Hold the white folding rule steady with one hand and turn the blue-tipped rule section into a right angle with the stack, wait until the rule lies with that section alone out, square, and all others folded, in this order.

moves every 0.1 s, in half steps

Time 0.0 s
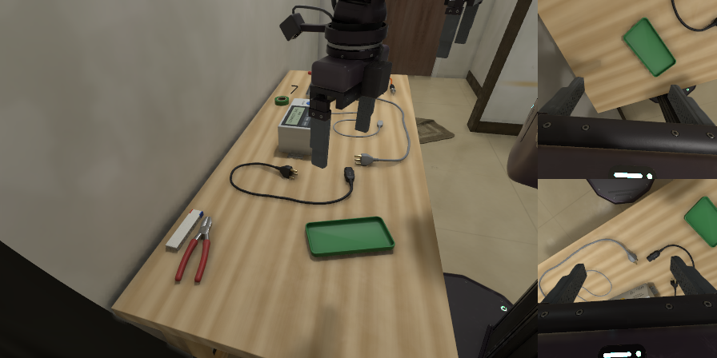C538 R590548403500600500433500426110e668480429 L523562339500600500567500574110e577493285

R504500500 L504498500
B503500504
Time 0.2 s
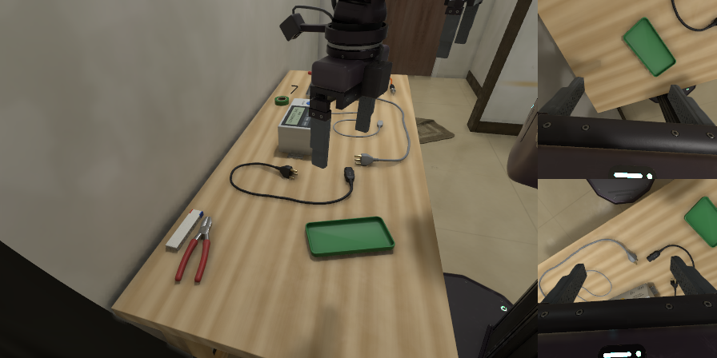C538 R590548403500600500433500426110e668480429 L523562339500600500567500574110e577493285

B512500513
B524501525
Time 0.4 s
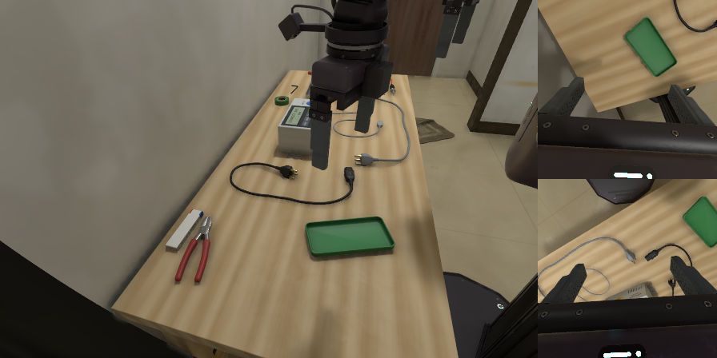C538 R587548403500600500435500424110e665480430 L522562338500600501565500576110e576493285

B535502535
B542502543
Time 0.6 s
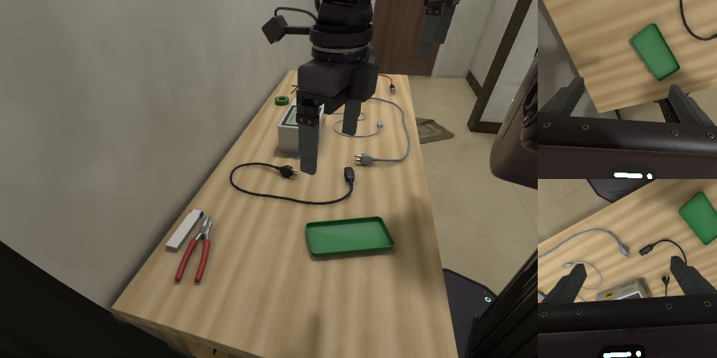C538 R577548405500600500440500420110e655480436 L516562336500600500560500580110e574493286

R496500504 B547503549
B549503552
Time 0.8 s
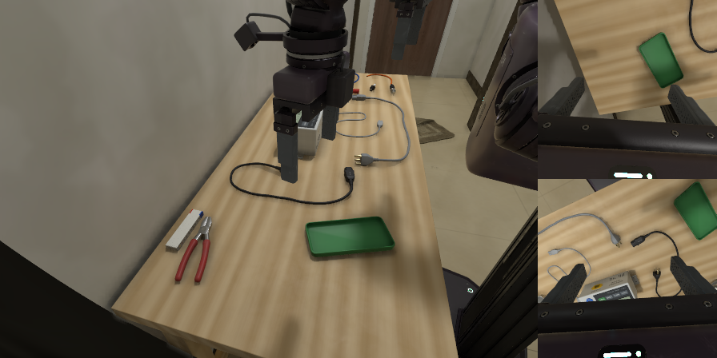C538 R568548406500600500445500417110e641480442 L511562333500600500556500583110e571493287

B547503549
B542503544
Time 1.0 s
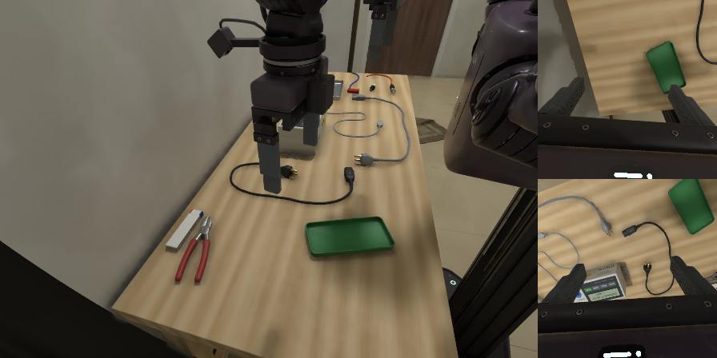C538 R553548406500600500453500412110e626480448 L503562328500600500547500588110e569493288

B535503537
B525501527
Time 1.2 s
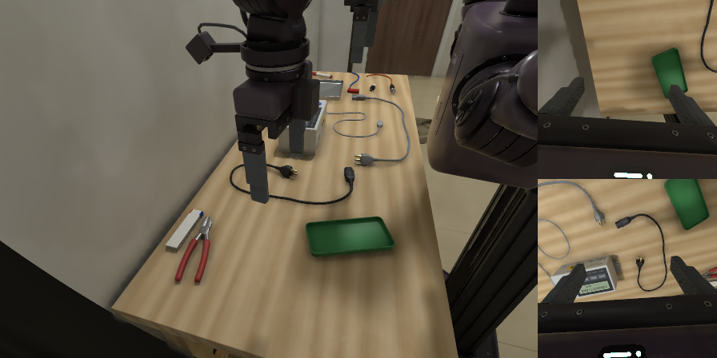C538 R544548405500600500457500409110e614480452 L499562325500600500543499591110e567493288

B514500515
hold
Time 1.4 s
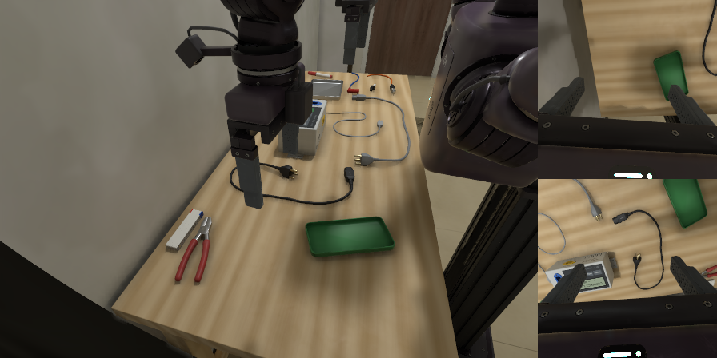C538 R542548405500600500459500409110e609480453 L498563324500600500541499591110e566493288

hold
hold
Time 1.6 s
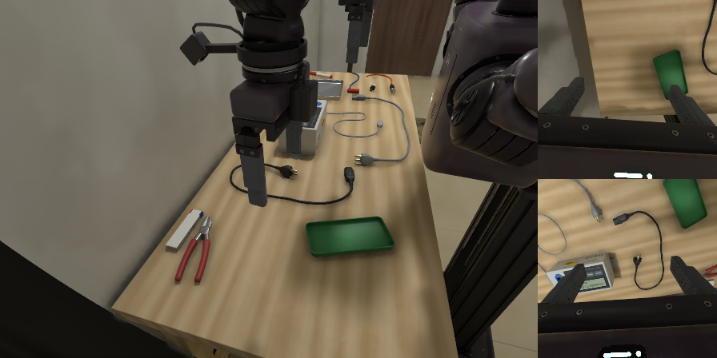C538 R543548405500600500459500409110e610480453 L499562324500600500541500591110e566493288

hold
hold
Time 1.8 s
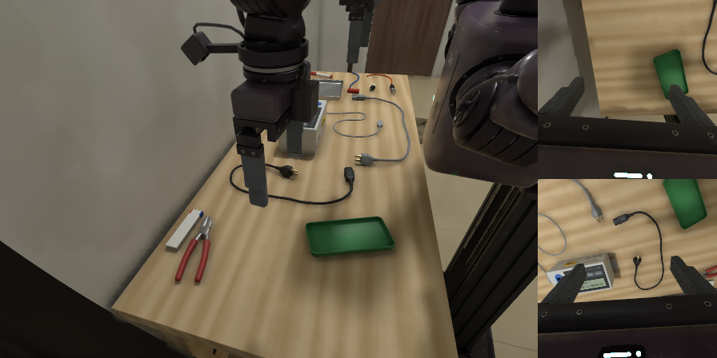C538 R543548405500600500459500409110e609480453 L499562324500600500541500591110e566493288

hold
hold
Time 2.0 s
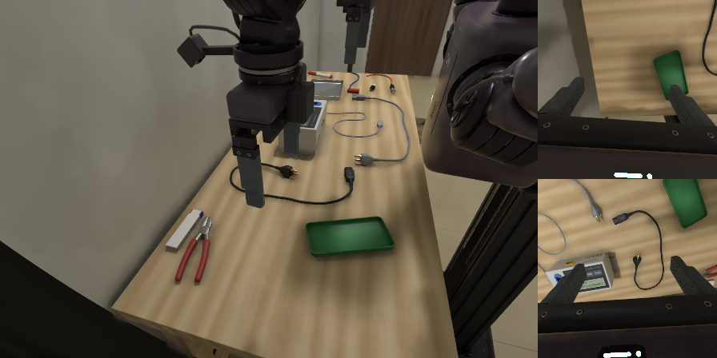C538 R542548405500600500459500409110e609480453 L498562324500600500541500591110e566493288

hold
hold
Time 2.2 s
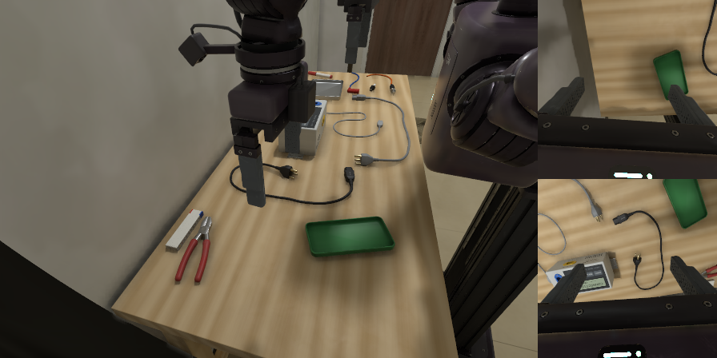C538 R543548405500600500459500409110e609480453 L499562324500600500541500591110e566493288

hold
R490510499497508501460 L496506505501506503460
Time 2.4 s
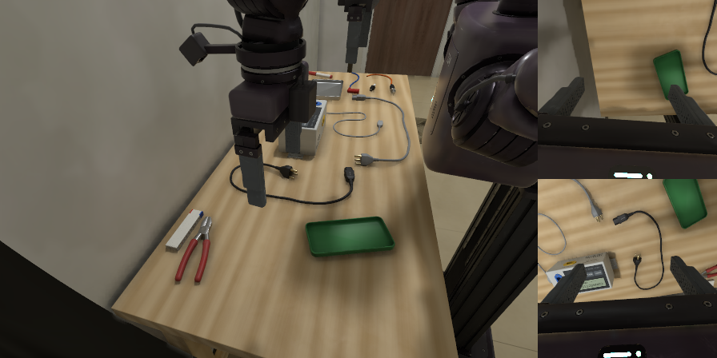C538 R542548405500600500458500409110e609480453 L498562324500600500542500591110e566493288

R475522494492518504460 L489516509505514506460
R451542489487532509460 L479530514507524511460
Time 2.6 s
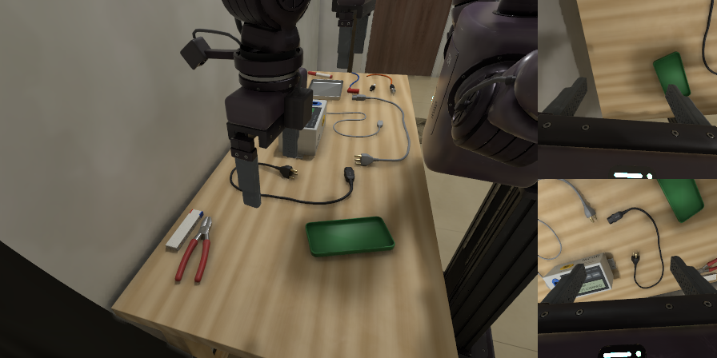C538 R538552404498600497450496413110e606481455 L496565325497600503548499588096e565495287

R430558483482544509500 L468544522507534517460
R417568478478552510500 L460552527507542519460
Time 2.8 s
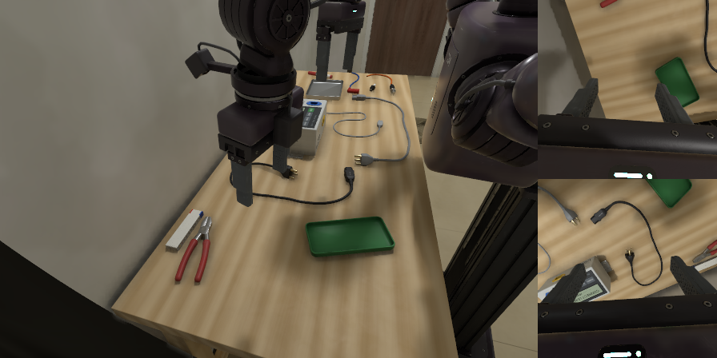C538 R529559402494599490435489425110e597485459 L492571328491599507560500580067e563498283

R411572477474556511500 L457554531507544519466
R408574478472556508460 L456554535507544517500
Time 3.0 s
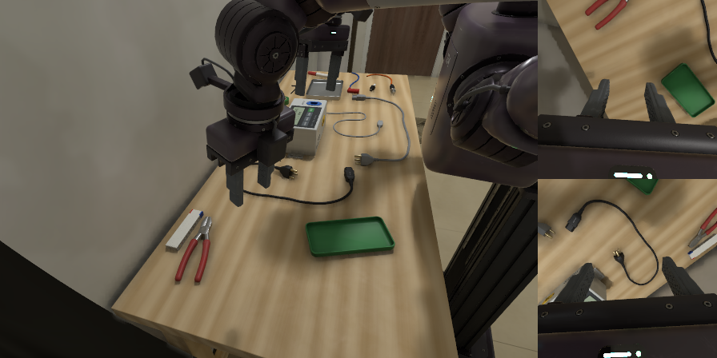C538 R522565400489598485424482437089e588491463 L488575330487599510570502571046e560502280

R408574478471556506460 L455556536505544516500
R408574478467554505460 L451556537504542516500
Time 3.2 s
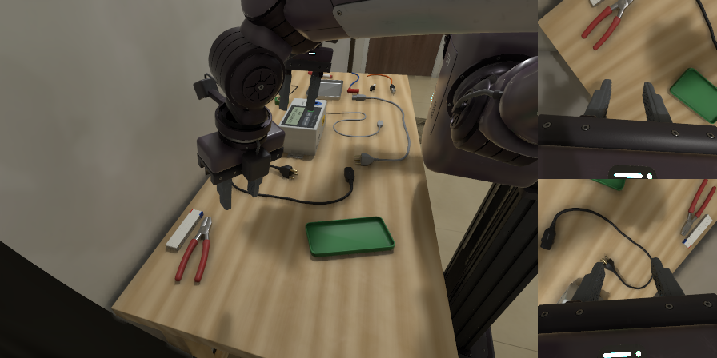C538 R508576396482595475411473463053e579497466 L481584335483597516583506555040e555504279

R406574477465552504460 L450556541502542515500
R406576479465550500460 L449556545502544515500
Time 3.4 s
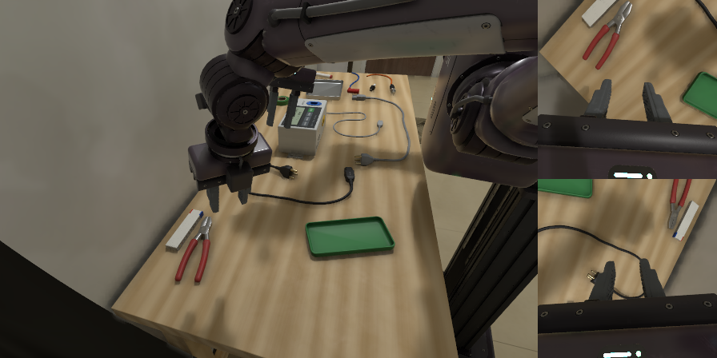C538 R500582395477592469407470479031e572506469 L477588339481597518589509544040e549506280

R406576477465548498469 L444556546502542513500
R405574477463548497500 L442558547500542513500e432502544
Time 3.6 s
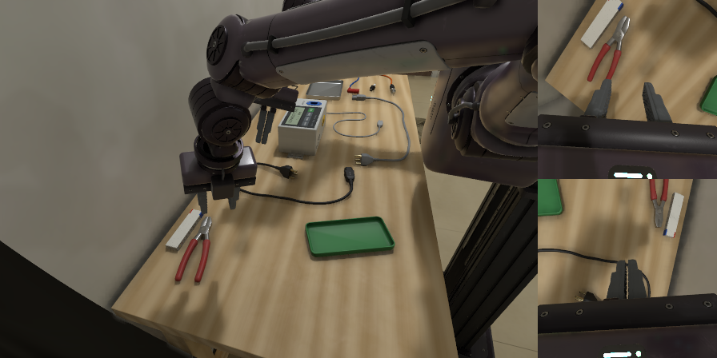C538 R487593391471587460405471506000e565515469 L469597345480595523596514526040e543507283

R405574477461546496500 L441558549498542512500
R406574479460542494500 L442558553499542510500
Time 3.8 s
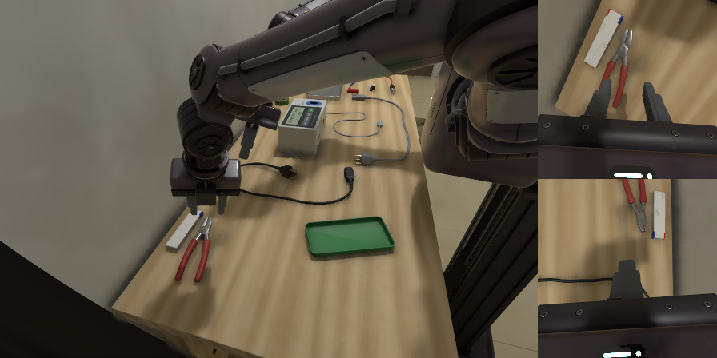C538 R476601389466581453407476526000e559526469 L462604351480595525598518510040e535507289

R408572480460540494500 L439556555500540506500
R415566482463536493500 L442552551500536506500
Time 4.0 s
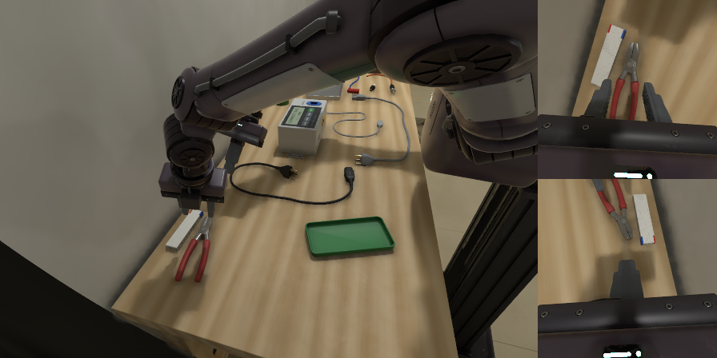C538 R468608387462576448410482539000e555537468 L457609355482595527598519498040e527509296

R426556483466528494500 L450546545501532504500e435536553
R440542486472522496500 L461536538501526504500e447538544
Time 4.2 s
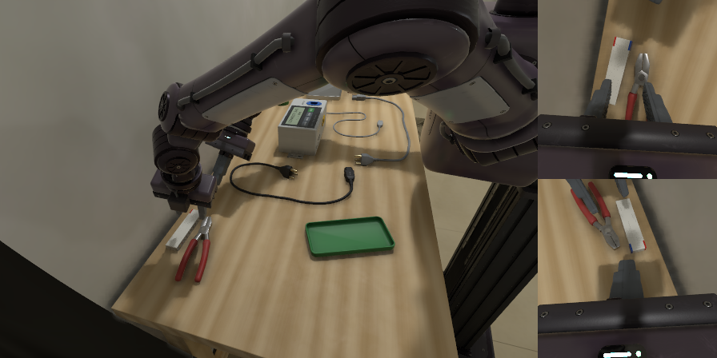C538 R458616385458570442416493553000e552546464 L449615361485594530596521484040e520512302

R455532488478516495500 L470528530499520502500e460528542
R473520494486510498500 L480516523499514502500
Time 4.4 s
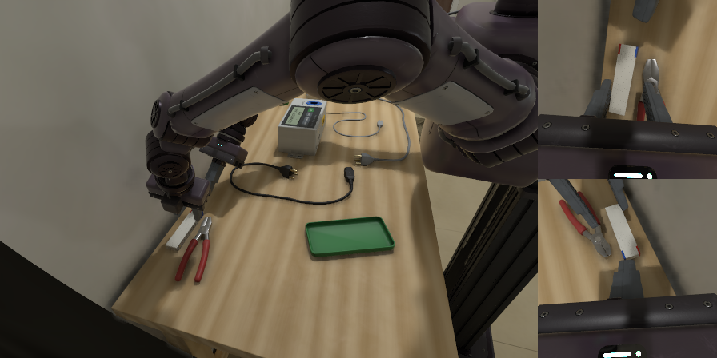C538 R454619384456567440418497557000e551553461 L447618364486594530595521478040e516515306

R484512497492508500500 L491508516499508502500
R494504498496504501500 L498502508
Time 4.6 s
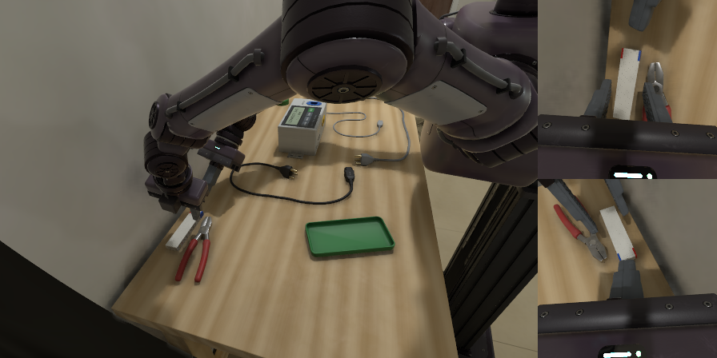C538 R451621383455565439420500560000e550555459 L445619366487594531594521475040e515516308

hold
L502498501502500501500
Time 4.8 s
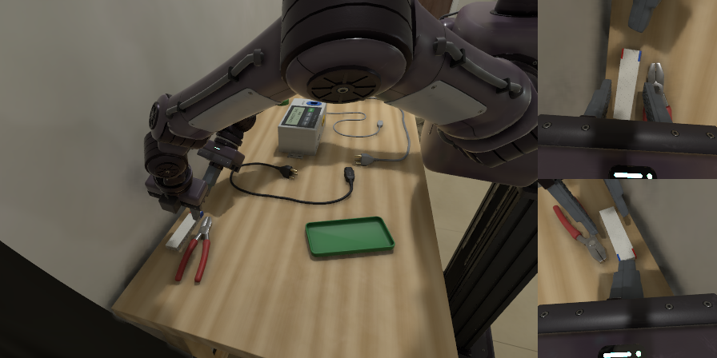C538 R451621383454565439420500560000e550556459 L445619366487594531594522475040e514516309

L502498501
hold
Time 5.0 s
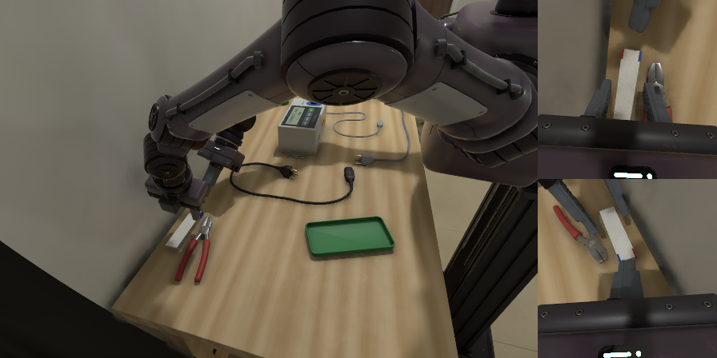C538 R451621383454565439420500560000e550556459 L445619366487594531594522475040e514516308

hold
R506496502 L504496499
R506494502 L504494499
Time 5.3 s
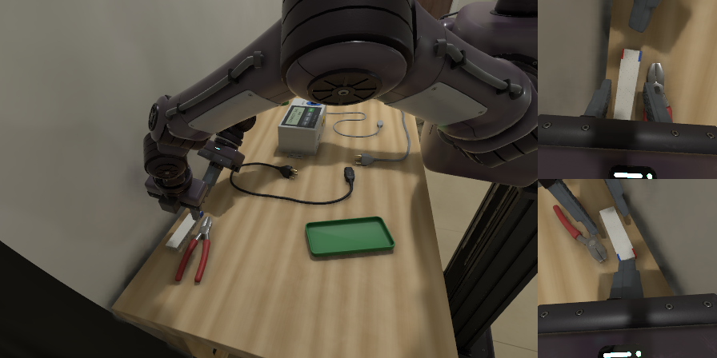C538 R452621383454565439420500560000e550555460 L445619366487594531594522475040e514516308

hold
hold
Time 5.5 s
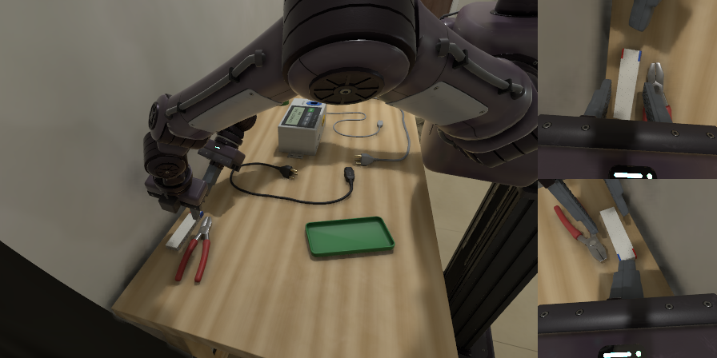C538 R452620384454565439420500560000e550555460 L445619366487594531594522475040e515516308

hold
R496502492497500501500 L503504509
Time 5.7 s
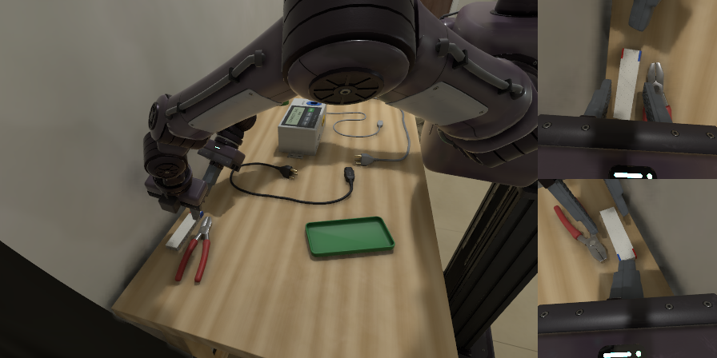C538 R451620383454564439420500560000e550555460 L445619366487594531594522475040e515516308

R491508482495500503500 L505508518
R486514477495500503500 L503516524
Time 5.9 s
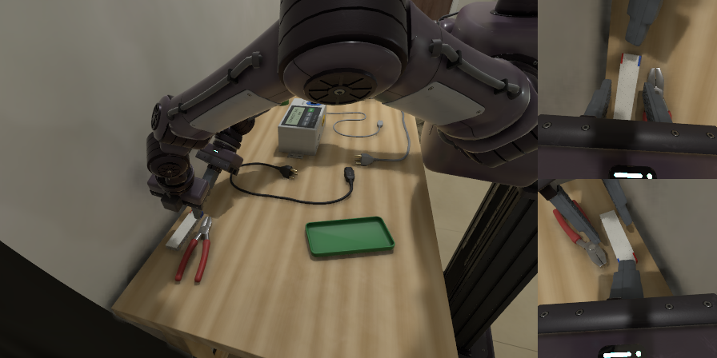C538 R450622381454563437420500560000e550557457 L445621368487594531594522475040e514517309

R483518474497500503500 L501522525
R484522476497500503500 L501526523e479532514
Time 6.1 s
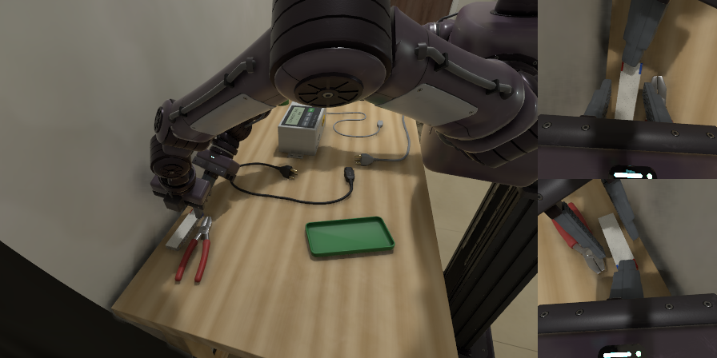C538 R447624378453562437420500559000e549559453 L445624371487594531594522475040e512518311

R489522482497500503500 L500526519
R497520491 L501522511
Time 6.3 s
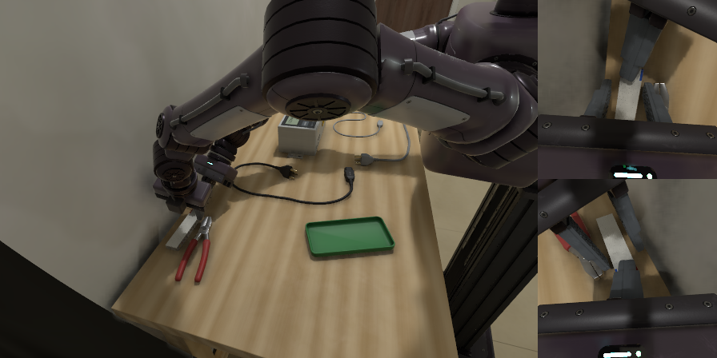C538 R446627376453561436420500559000e548562449 L445627373487594531594522475040e510521312

R501514498 L502516507
R504514501 L501512503
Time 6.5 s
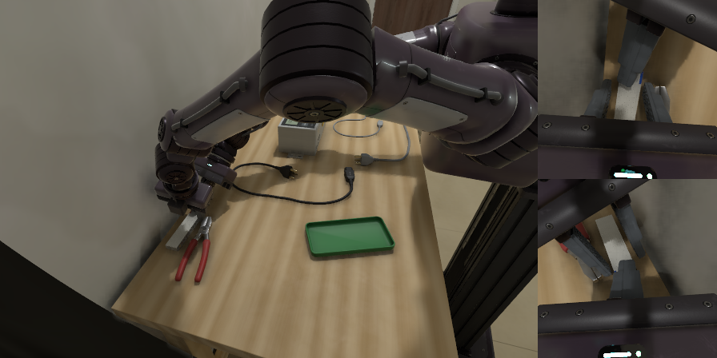C538 R445627376452560436420500559000e548563448 L445628373487594531594522475040e510523313

R505518504 L500510500
hold
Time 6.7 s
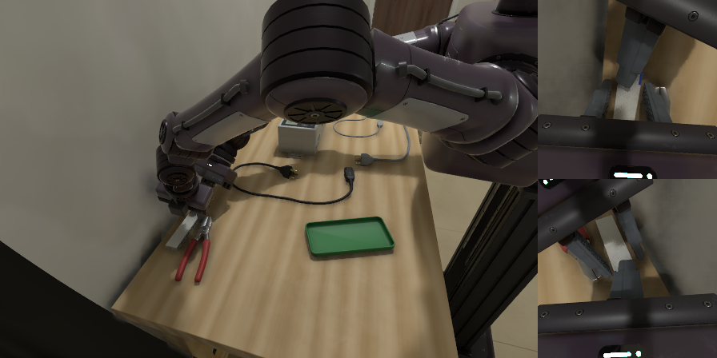C538 R445627376452559435420500559000e548564447 L445629373487594531594522475040e509523313

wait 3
R507520504
hold
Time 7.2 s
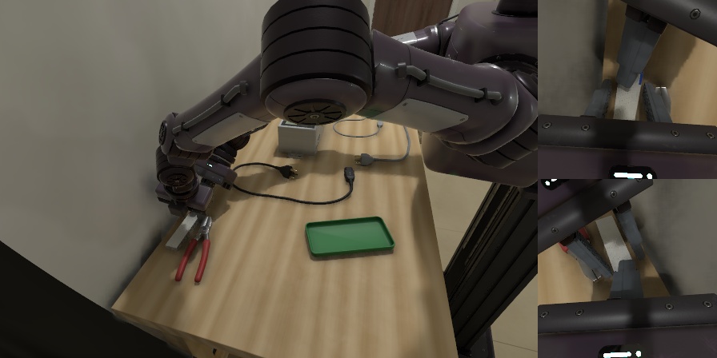C538 R445627376452559435420500559000e548564447 L445630373487594531594522475040e509524313

L499500502
hold
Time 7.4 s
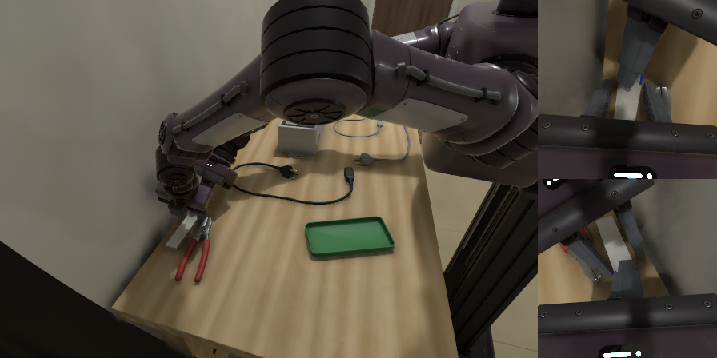C538 R445627376452559435420500559000e548564447 L445630373487594531594522475040e509524313

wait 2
R507524504 L499500502
R510530503 L497498503
